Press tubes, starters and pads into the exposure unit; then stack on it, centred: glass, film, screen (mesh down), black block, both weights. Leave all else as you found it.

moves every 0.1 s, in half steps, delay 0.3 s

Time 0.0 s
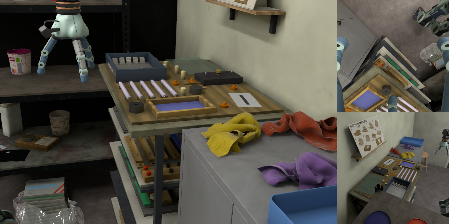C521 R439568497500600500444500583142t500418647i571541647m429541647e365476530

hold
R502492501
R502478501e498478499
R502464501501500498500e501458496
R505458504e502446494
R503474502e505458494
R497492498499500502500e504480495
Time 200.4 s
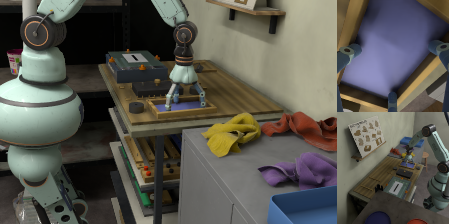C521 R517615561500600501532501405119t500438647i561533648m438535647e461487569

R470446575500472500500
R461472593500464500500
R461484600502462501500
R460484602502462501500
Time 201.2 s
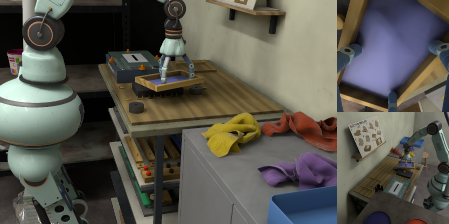C521 R507597587500600500562499422119t500438647i561534648m438535647e444475581

R461486600502462501500
R460486602502462501500
R460484602502462501500
R460484602502462501500
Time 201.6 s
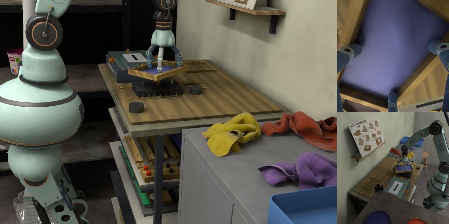C521 R498594609500600500582499443119t500438647i561534648m438535647e437472588

R460486602502462501500
R460486605502462501500
R459486604502462501500
R460484602502462501500
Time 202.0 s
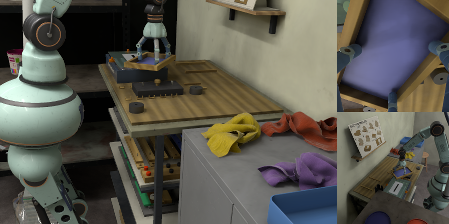C521 R489590631500600499595500469119t500438647i561534648m438535647e433472595

R461484600502462501500
R460486602502462501500
R461496600502462501500
R464506593502466501500
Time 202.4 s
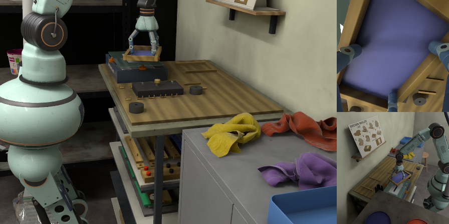C521 R480587654500600499600500497119t500438647i561534648m438535647e431474603

R476524559502478501500
R488536526502490501500
R498526506
hold
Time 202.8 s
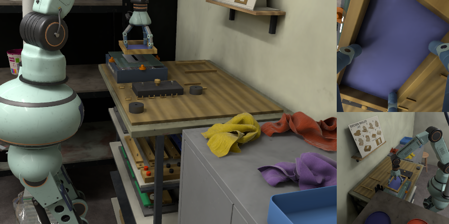C521 R471586675500600499597500525119t500438647i561534648m438535647e431478614

hold
hold
R498512499
R496524499
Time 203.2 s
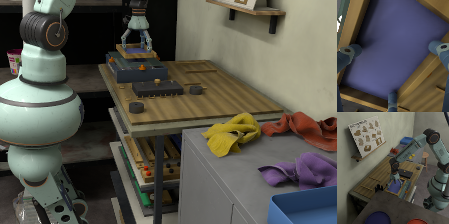C521 R470591679500600500595500530119t500438647i561534648m438535647e432481618

R497522500
R498514499
R498512499
R500510500
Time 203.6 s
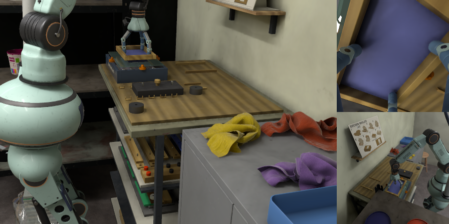C521 R470594679500600500596500529119t500438647i561534648m438535647e433481618

R500506500
hold
hold
R500498500t500506500i491496499m509495500
